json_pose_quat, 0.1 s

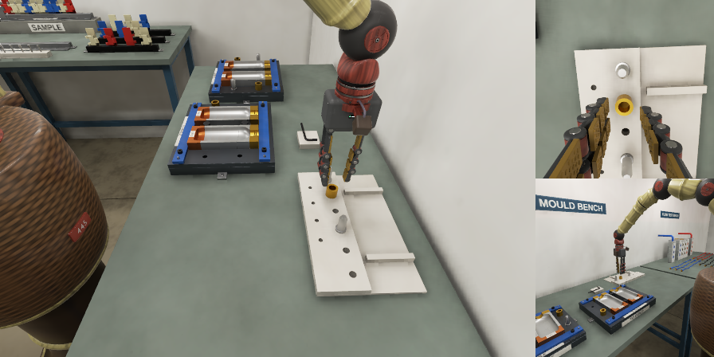R 732 138 85, -1 0 -100, 99 12 -1, 37. Camera 629 -333 481, -7 74 -67, 100 9 -1
{"arm": {"position": [0.732, 0.138, 0.085], "rotation": [0.004, -0.665, -0.747, 0.002], "gripper": 0.037}}

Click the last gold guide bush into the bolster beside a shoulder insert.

{"arm": {"position": [0.731, 0.138, 0.074]}}
